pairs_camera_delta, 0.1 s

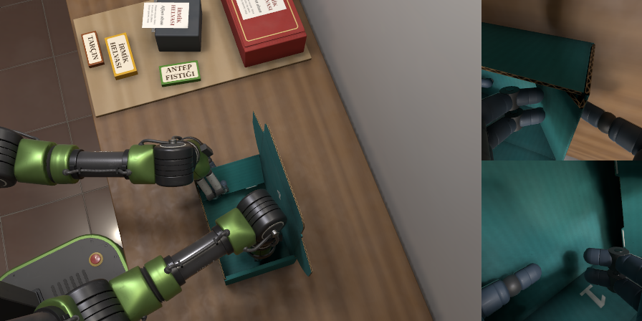R 39 141 1222, 0 -14 99, -1 -99 -14, 42, tips 0 -29 127, 12 30 130, -12 30 131. L -52 42 1226, 42 41 81, -29 -79 55, 33, tips 0 25 129, 12 -26 131, -12 -24 131. Base. Camera 1208, 0 -35 -94

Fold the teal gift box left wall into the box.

R: position x=-2 y=+6 z=+14 rotation rx=+1.2 ry=-0.4 rz=+0.0 grip=+20 thumb thumb_x=+0 thumb_y=-22 thumb_z=+7 index index_x=+0 index_y=+0 index_z=+0 middle middle_x=+0 middle_y=-1 middle_z=+0 | L: position x=+2 y=+5 z=+18 rotation rx=+9.5 ry=+2.0 rz=-1.8 grip=-2 thumb thumb_x=+0 thumb_y=-1 thumb_z=+0 index index_x=+0 index_y=+3 index_z=+0 middle middle_x=+0 middle_y=+0 middle_z=+0
